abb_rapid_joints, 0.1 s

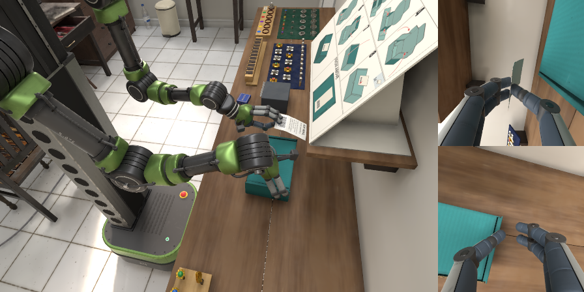R joints -4 26 89 35 -100 81, 674 -129 912, 39 -5 -92, 25 -96 16, 17, tips 0 -18 145, 12 16 147, -12 16 146. L joints -15 -4 110 -11 -59 14, 642 117 941, 100 -5 -4, -4 0 -100, 0, tips 0 6 144, 12 -6 146, -12 -6 146. Torso joints 600. Base. Camera 654 -549 1581, -22 62 -76, 97 23 -9
T_ROB_R: MoveAbsJ [-3.9,25.8,89.1,35.2,-100.4,80.9], vmax, fine, tool0;
T_ROB_R: g_MoveTo 16.7;
T_ROB_R: Set_thumb [0.0,-17.6,145.4];
T_ROB_R: Set_index [11.5,16.5,146.5];
T_ROB_R: Set_middle [-11.5,15.9,146.4];
T_ROB_L: MoveAbsJ [-15.4,-3.9,109.7,-10.9,-59.1,14.2], vmax, fine, tool0;
T_ROB_L: g_MoveTo 0.0;
T_ROB_L: Set_thumb [0.0,5.7,143.8];
T_ROB_L: Set_index [11.5,-5.8,145.8];
T_ROB_L: Set_middle [-11.5,-6.1,146.0];
Set_torso [599.9];
Set_base [0.0,0.0,0.0];

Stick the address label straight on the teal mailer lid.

T_ROB_R: g_MoveTo 17.2;
T_ROB_R: Set_thumb [0.0,-17.9,145.5];
T_ROB_R: Set_index [11.5,16.8,146.7];
T_ROB_R: Set_middle [-11.5,16.3,146.6];
T_ROB_L: MoveAbsJ [-28.4,-2.8,106.1,-22.5,-59.0,29.5], vmax, fine, tool0;
T_ROB_L: g_MoveTo 0.4;
T_ROB_L: Set_thumb [0.0,-10.3,134.9];
T_ROB_L: Set_index [11.5,9.1,137.9];
T_ROB_L: Set_middle [-11.5,9.8,138.1];
Set_base [-0.2,0.0,0.0];
